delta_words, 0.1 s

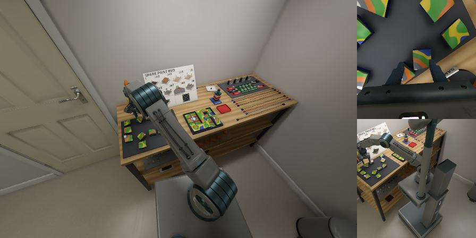R -281 652 590, 1 100 0, -96 1 27, 55. Base. Camera 714, 0 75 66, 100 0 0

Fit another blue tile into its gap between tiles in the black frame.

R left 13 down 3 cw 1 B500500500
